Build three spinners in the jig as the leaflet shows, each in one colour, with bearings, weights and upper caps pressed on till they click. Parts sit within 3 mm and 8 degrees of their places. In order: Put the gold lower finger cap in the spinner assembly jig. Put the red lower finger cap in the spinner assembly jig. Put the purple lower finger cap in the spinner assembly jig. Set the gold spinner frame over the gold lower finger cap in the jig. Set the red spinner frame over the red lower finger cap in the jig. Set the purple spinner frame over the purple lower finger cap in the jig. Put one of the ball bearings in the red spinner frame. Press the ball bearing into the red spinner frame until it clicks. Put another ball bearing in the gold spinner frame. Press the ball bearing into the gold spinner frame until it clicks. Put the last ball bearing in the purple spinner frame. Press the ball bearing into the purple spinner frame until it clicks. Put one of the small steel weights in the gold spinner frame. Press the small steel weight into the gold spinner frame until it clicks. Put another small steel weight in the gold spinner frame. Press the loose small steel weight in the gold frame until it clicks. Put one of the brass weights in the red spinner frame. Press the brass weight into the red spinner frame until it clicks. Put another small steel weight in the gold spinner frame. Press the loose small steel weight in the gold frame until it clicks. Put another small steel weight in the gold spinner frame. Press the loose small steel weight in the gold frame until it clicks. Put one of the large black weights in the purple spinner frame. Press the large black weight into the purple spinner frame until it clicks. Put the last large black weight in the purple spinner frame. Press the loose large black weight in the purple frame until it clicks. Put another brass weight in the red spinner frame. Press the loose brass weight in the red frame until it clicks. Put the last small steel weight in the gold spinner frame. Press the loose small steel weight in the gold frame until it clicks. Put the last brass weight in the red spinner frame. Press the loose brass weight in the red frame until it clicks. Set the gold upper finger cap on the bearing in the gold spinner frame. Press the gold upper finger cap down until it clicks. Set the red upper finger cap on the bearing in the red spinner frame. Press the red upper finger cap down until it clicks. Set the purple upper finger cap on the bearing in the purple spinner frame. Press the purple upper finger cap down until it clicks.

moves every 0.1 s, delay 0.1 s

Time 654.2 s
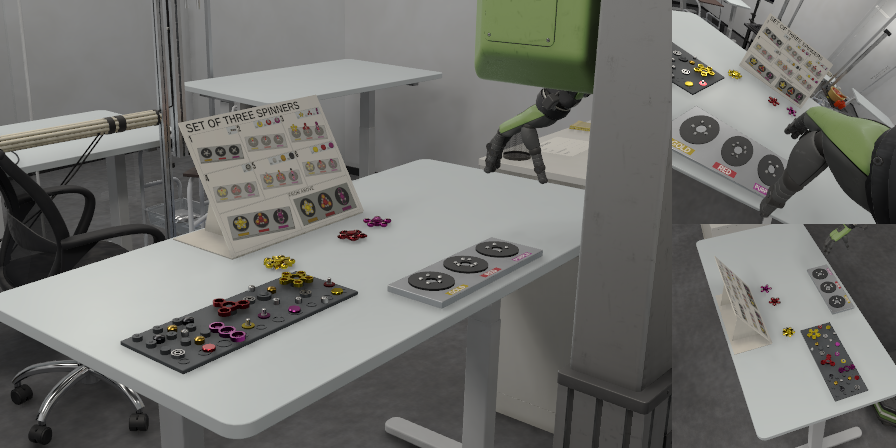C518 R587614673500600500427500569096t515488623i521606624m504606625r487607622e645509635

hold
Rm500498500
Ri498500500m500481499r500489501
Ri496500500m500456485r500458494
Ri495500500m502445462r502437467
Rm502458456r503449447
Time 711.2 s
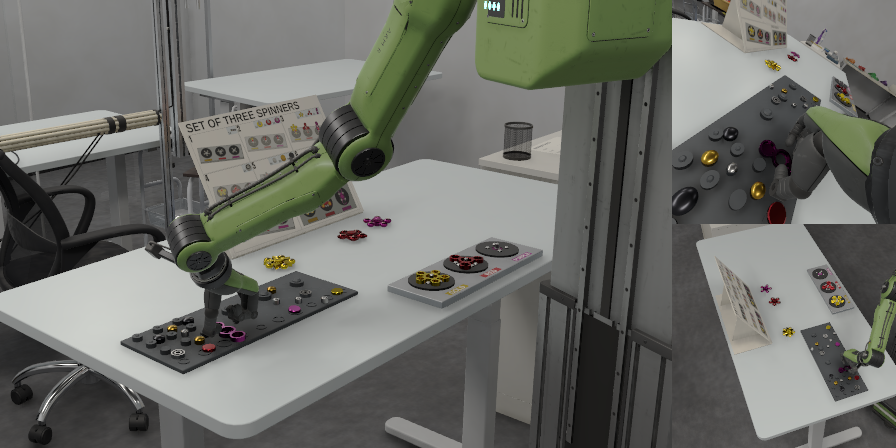C518 R456662599493600506558499582019t517523606i517571608m506544574r490540566e508577579

R500508500499501500500t500505500
R500504500i500495500
Rt500499500i500499500
Rt500500499i500497499m500500499
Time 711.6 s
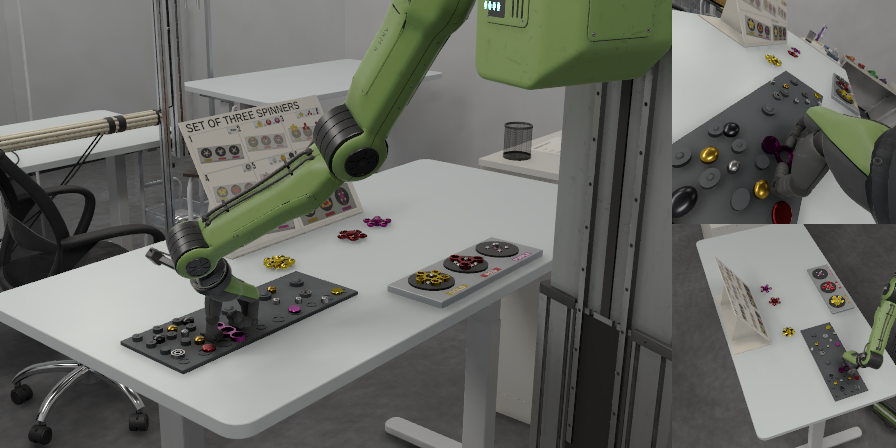C518 R456665599493600505559500581014t517526607i517567608m506544574r490540566e506577577

Rt500503499i501495498m500500497r500501498
Rt500505498i501494497r500500497
Ri501495498m500500497
Rt501506498i501494498m500500497r500500497
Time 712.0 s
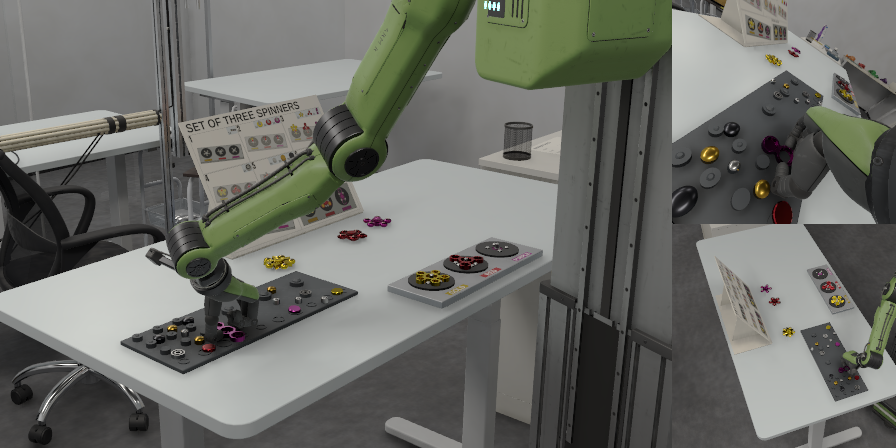C518 R456665599493600505559500581013t517526606i518565607m506544572r490540563e506577577

R500499500t501507498i501493498m500500497r500500497
R500495500t501508497i501491497m500500497
R500489500501498500500m500500497r500500497
R497476503502495500500t501509497i502490496m500500497
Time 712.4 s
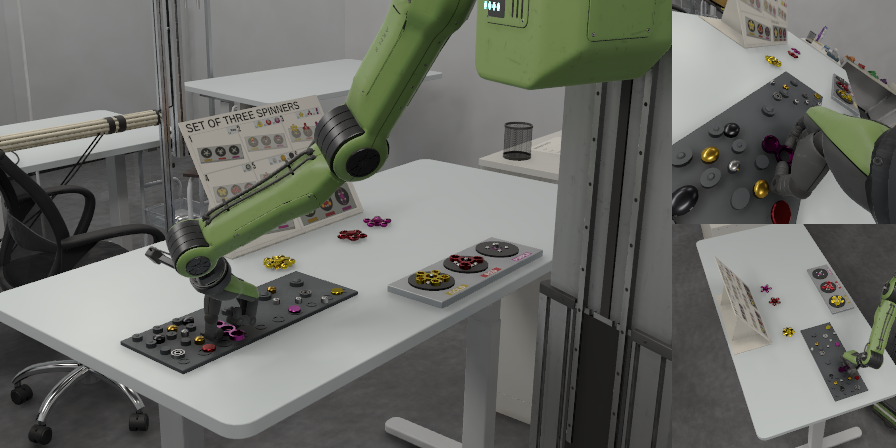C518 R456663599493600506558500581012t518528606i517566607m506544568r490540560e507577578

R495465508503490499500t500509497m500500497r500501497
R489466517502481500500
R483474524501473500500m500501498
R481483527500469500500m500501498r500501499
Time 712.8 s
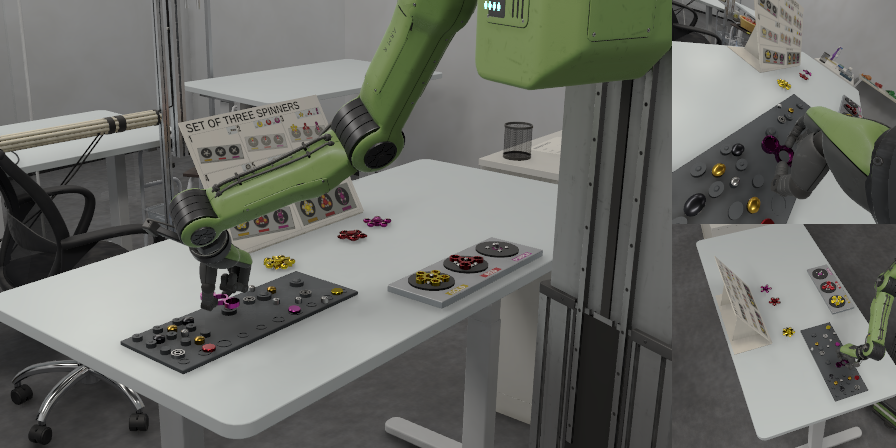C518 R452650604491599507539497592012t517528606i518565607m506544565r490541557e513576587

R480490526501469500500
R481495525501469500500
R481497524502469501500r500501499
R483500522502472500500
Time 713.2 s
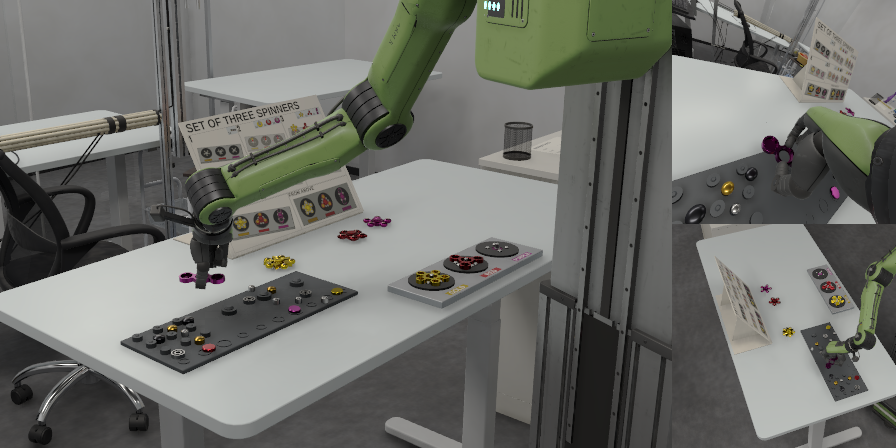C518 R443646615490599504493496600012t517528606i518565607m506545563r490542556e517571600

R486504520502476500500
R491506514501483500500
R495505508501490500500
R498503503500496500500
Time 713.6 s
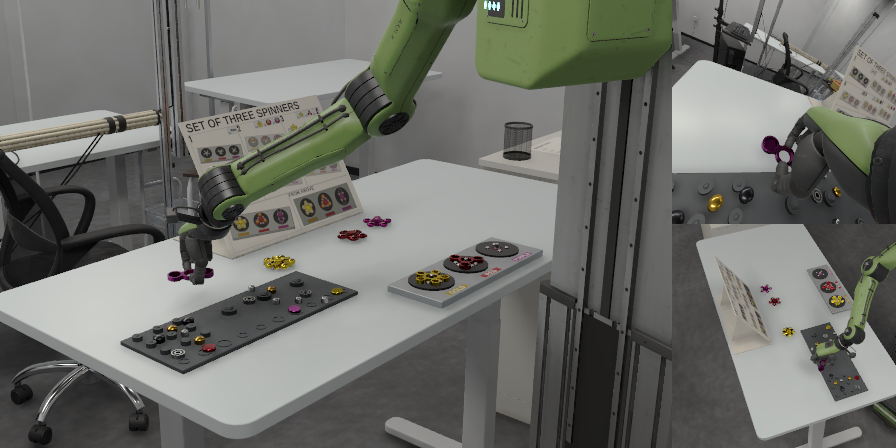C518 R438648623489599502462494592012t517528606i518565607m506545563r490543555e518567605

hold
hold
hold
hold
B500500495
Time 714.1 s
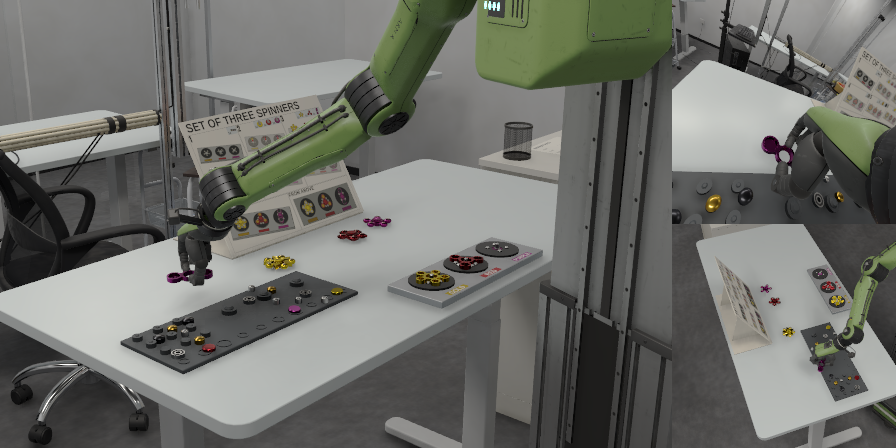C518 R438649623489599502460494592012t517528606i518565607m506545563r490543555e518567605

B500500487
B500500476
B500500466
R501500501 B500500458
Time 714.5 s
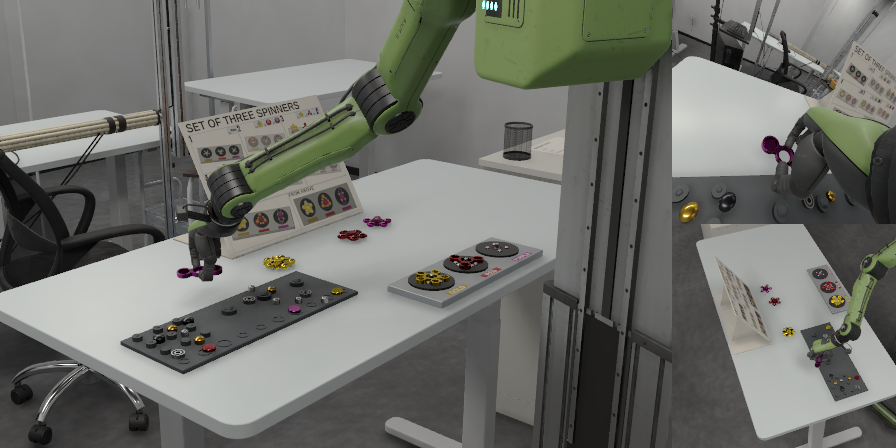C518 R443649630489599503465493593012t517528606i518565607m506545563r490543555e521567607

B500500450
B500500443
B500500436
R501499500 B500500431
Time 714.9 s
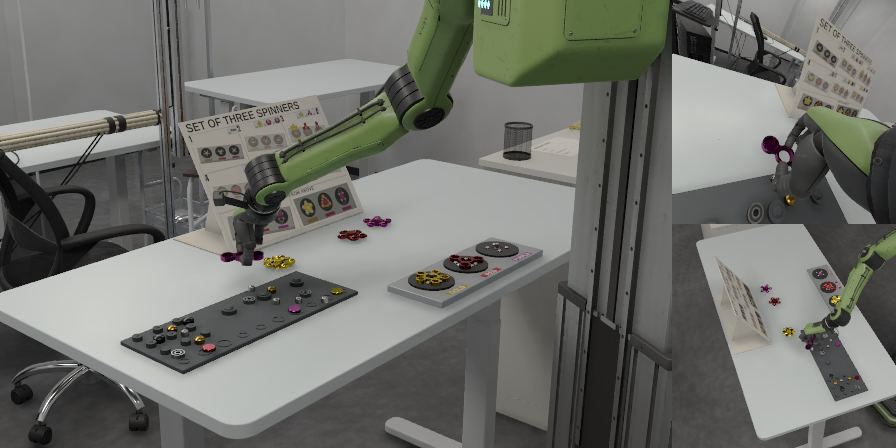C518 R461649650490599505480493598012t517528606i518565607m506545563r490543555e534567615

B500500426
B500500423
R501500500 B500500421
B500500420
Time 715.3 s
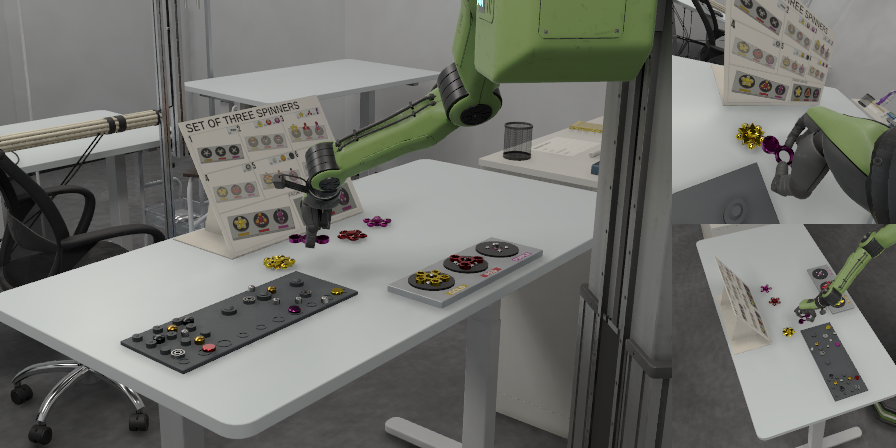C518 R493649673491599507503493600012t517528606i518565607m506545563r490543555e556567622

B500500420
B500500421
R500499500 B500500424
B500500428
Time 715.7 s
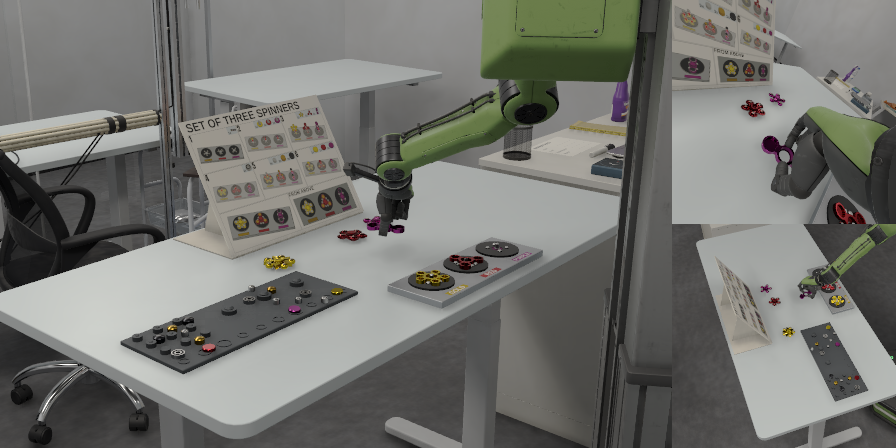C518 R532649688493599509527493596012t517528606i518565607m506545563r490543555e580567624

B500500433
R499499500 B500500438
B500500445
B500500453
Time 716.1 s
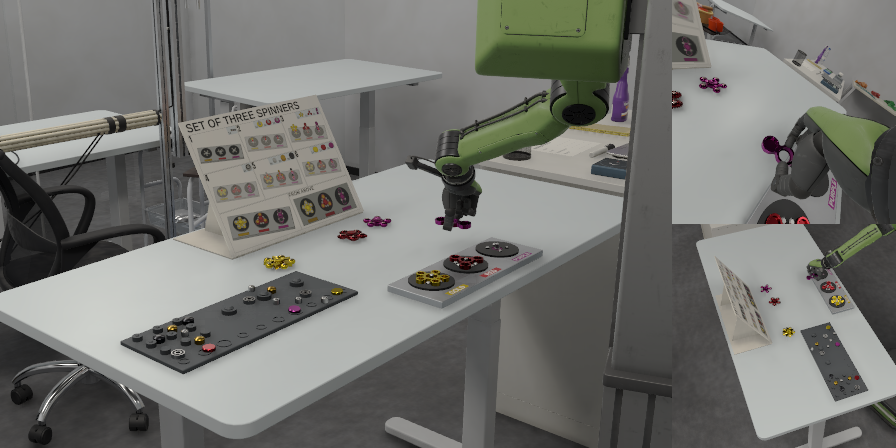C518 R565649694495599510546493589012t517528606i518565607m506545563r490543555e600567621

B500500461
R499499500 B500500470
B500500479
B500500490
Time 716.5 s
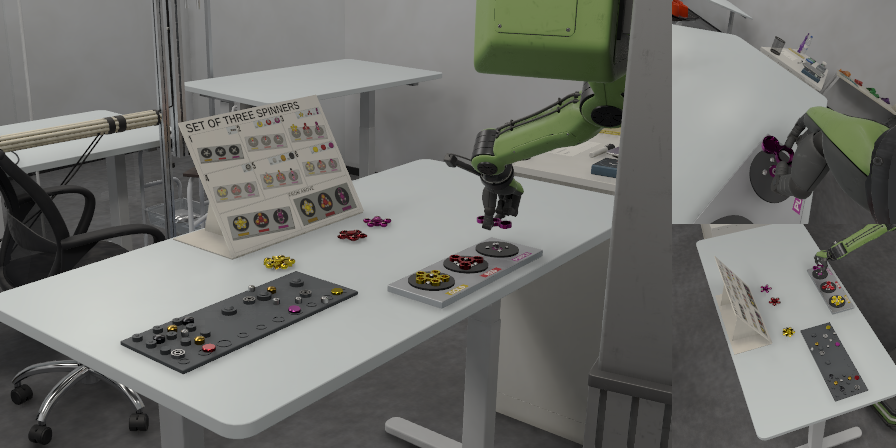C518 R584649694496599511555493583012t517528606i518565607m506545563r490543555e612567617

R498500500t501509496i501491497
hold
hold
hold
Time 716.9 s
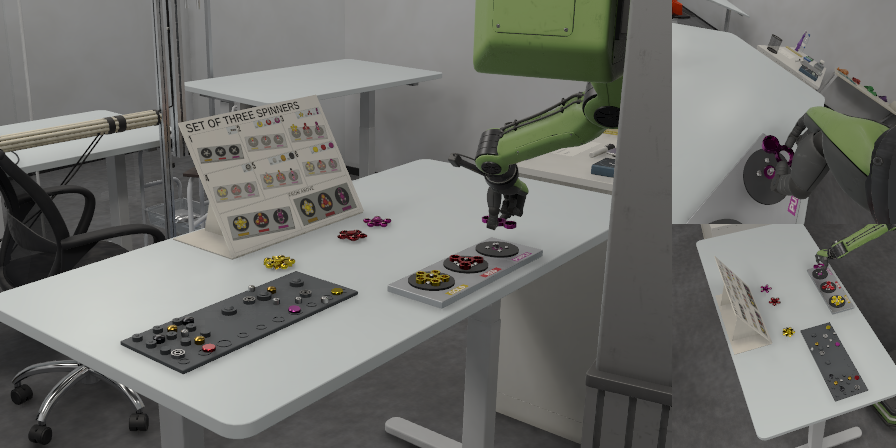C518 R585649694496599510556494583012t518528606i517566608m506545563r490543555e613567617

hold
R499503500499500500500
R498508500
R498514500498499501500
R499517500498499501500
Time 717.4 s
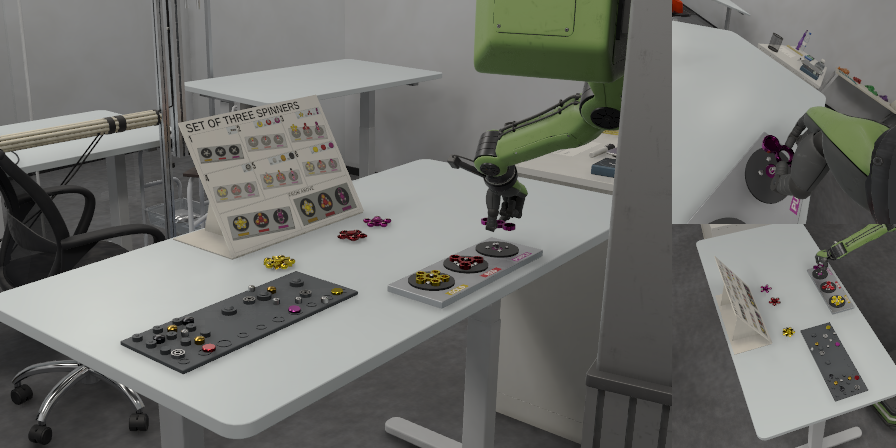C518 R585651694496599509556495583012t518528606i517566608m506545563r490543555e612568617

R500515500498500501500
R500510500499500501500
hold
hold
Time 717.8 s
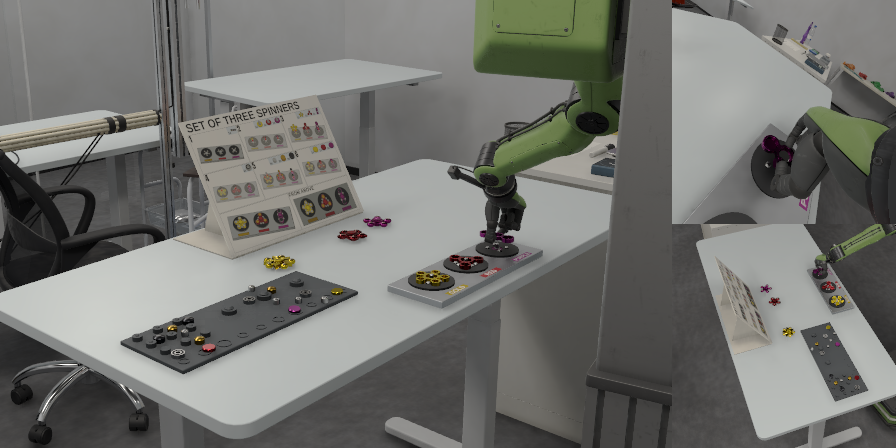C518 R584657694494600506555498583012t518528606i517566608m506545563r490543555e607570617

hold
hold
hold
R500502499500497501500
R501505498501495502500
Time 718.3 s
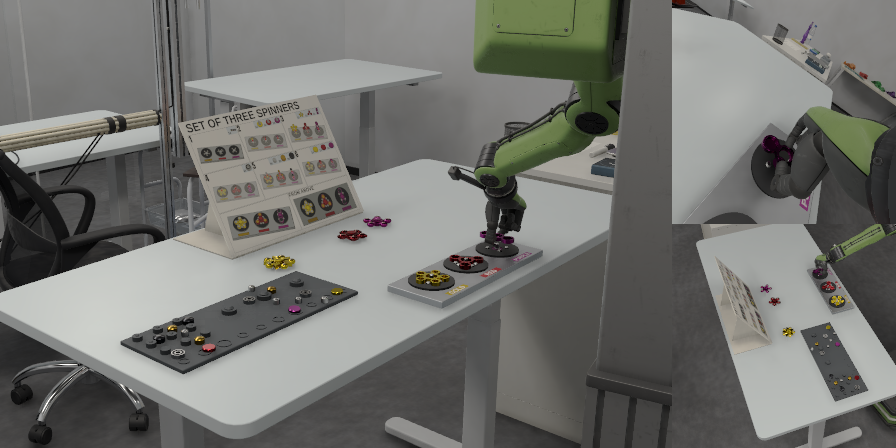C518 R584657694494600506555498583012t518528606i517566608m506545563r490543555e607570617

R502506498501496502500
R501506498500497501500
R500506499
R500505500500499501500
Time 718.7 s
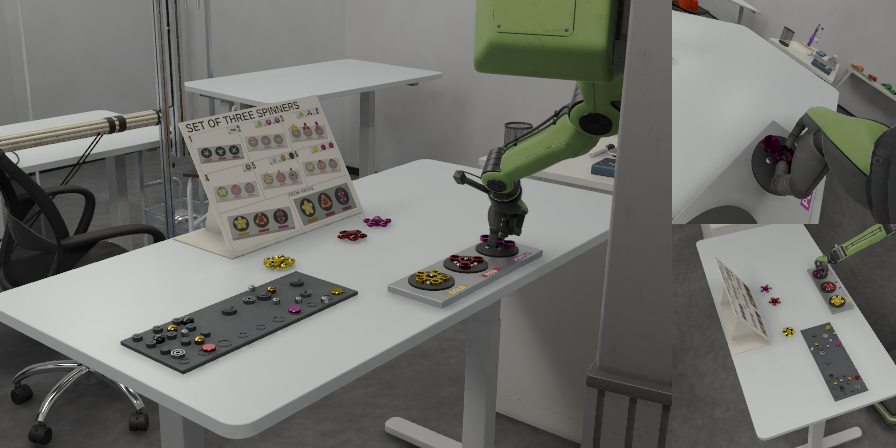C518 R585659694491599506550499587012t518528606i517566608m506545563r490543555e608570616

R499504500
R500503499499500500500t500507497i501492497
Rt500502499i500497499
R500500500t500499500i500501500
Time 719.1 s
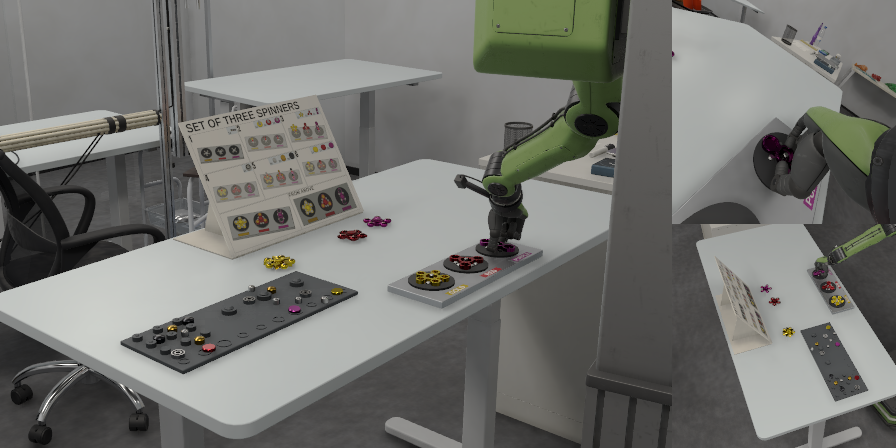C518 R585661694490599506549500587012t518528606i517566608m506545563r490543555e606571616

Rt500498500i500502500
Rt500496500i500503499
hold
Ri500501500
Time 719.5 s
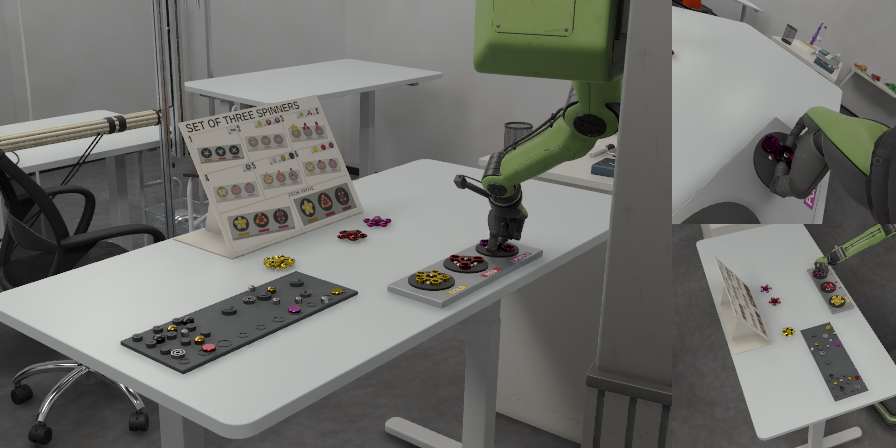C518 R585661694490599506549500587016t518526606i517568608m506545563r490543555e606571616

Rm500499505r500498505
Rt499501500m500498507r500497506
R500497500500500500500m500499509r500497507
R500495500501500500500m500500506r500499506
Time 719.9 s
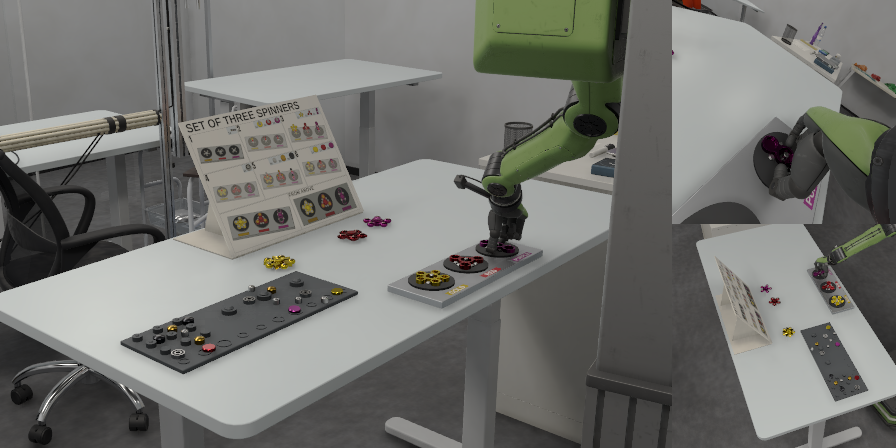C518 R585661694490599506549500587018t518524606i517569608m506543567r490541559e606571616

Rm500501504
Rr500501503
hold
Rm500500501
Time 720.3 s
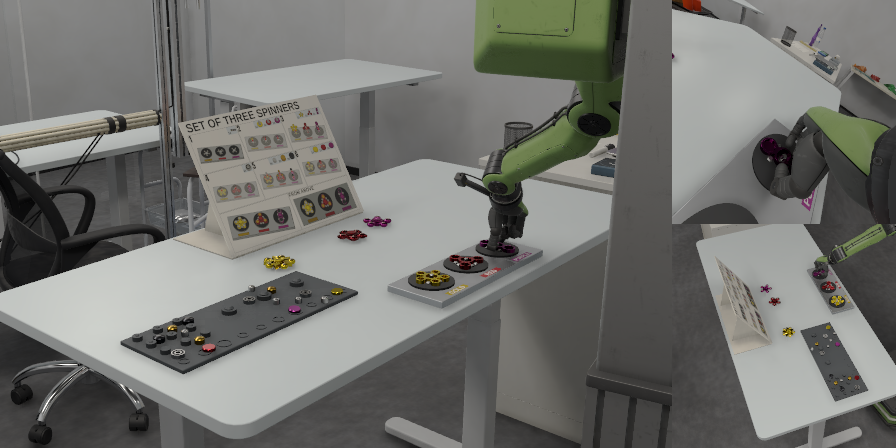C518 R585660694490599506549499587017t517525606i517569608m506544573r490540566e607570616

hold
hold
R500494500
R498488499501500499500i500499499
R489483493500496498500t500503499i500496498m500500499r500500499
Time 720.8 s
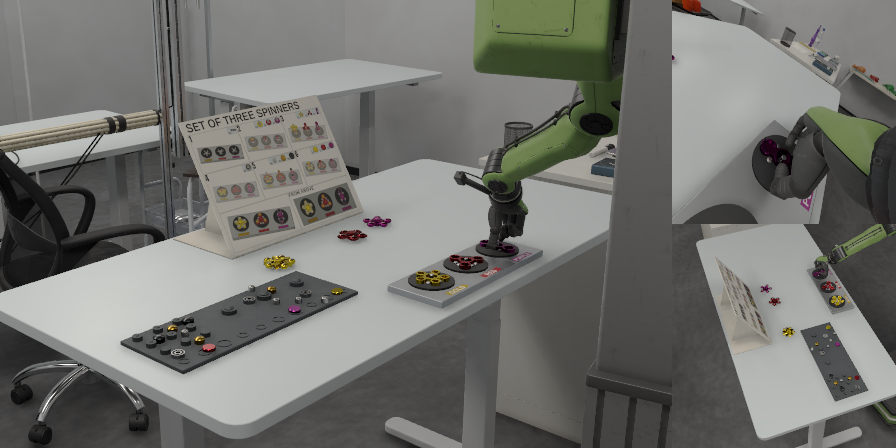C518 R585658694491599507550498587017t517525606i517569608m506544574r490540566e608570616

R477481487499490496500t500501500i500499500m499500500r499500500
R463485479497482496500t500504499i500497499m500500499r500500499
R452491473496477496500t500500501i500501501m500500501r500500501
R447495470495475496500
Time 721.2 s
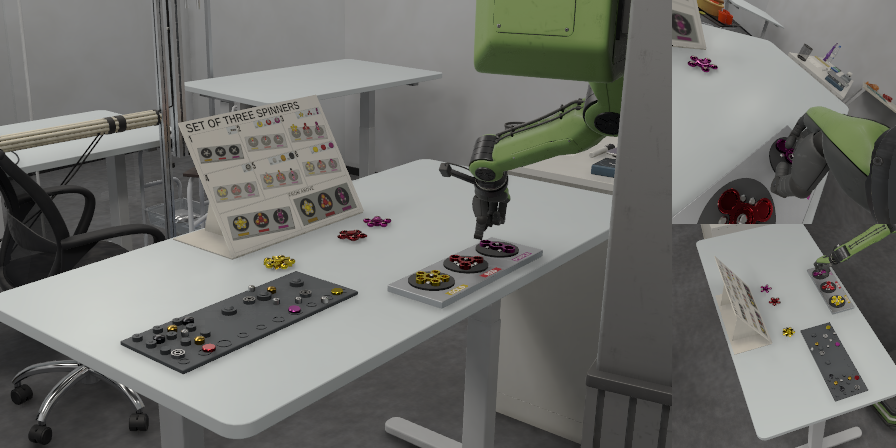C518 R573652687495600503532498595013t517527606i517567607m506544574r490540565e613569614

R446497470496474496500
R446499470497474497500t500499500
R446501469497474498500
R447501469498474498500
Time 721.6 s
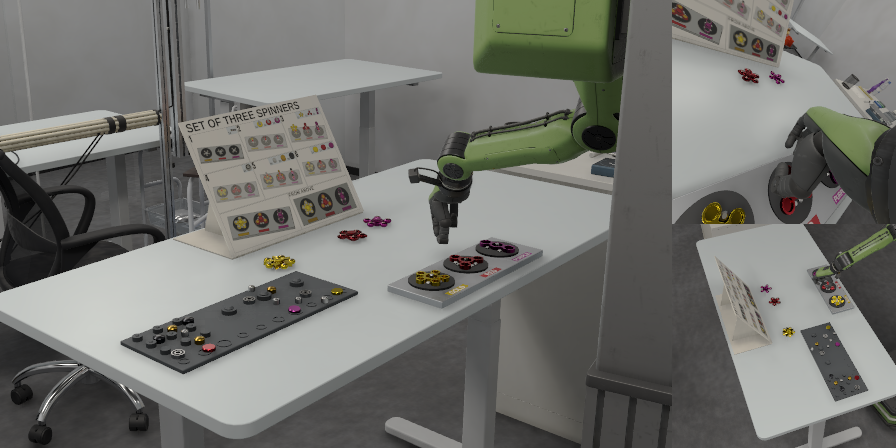C518 R550650674501600497493503600014t517526607i517568608m506544575r490540566e608575608

R447501469499474498500
R446502469500474498500
R445503468501474498500
R447505468501475498500
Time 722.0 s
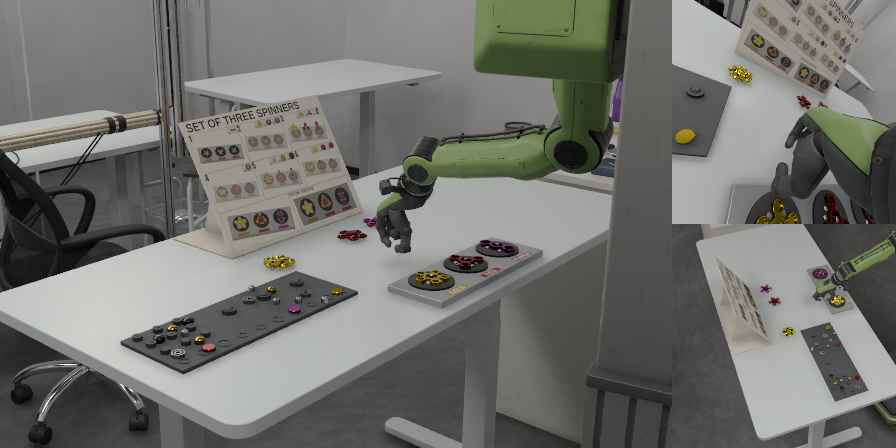C518 R527651661506600497456505589014t517526606i517568608m506544575r490540566e596581601

R447506468502475498500
R447507469503475499500
R449509469504476499500
R455512472505478500500
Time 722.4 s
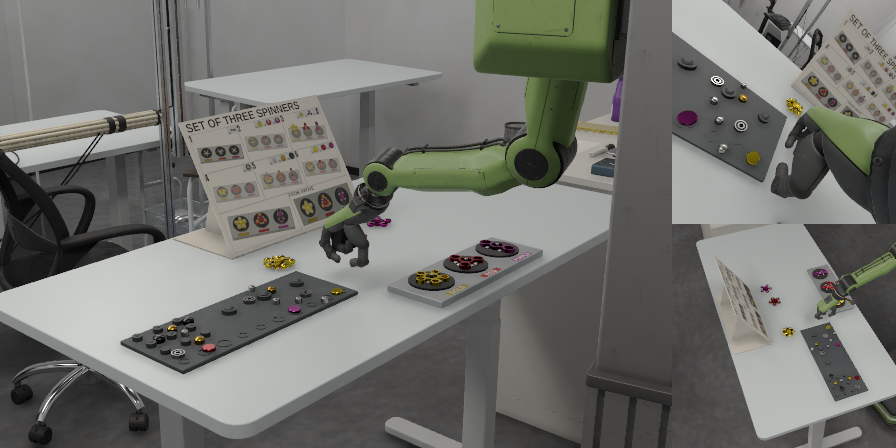C518 R503653648508600504426504567014t517526606i517568608m506544575r490540566e580585594

R463513477505482500500
R476513485503489500500
R488511492501494501500
R496506496
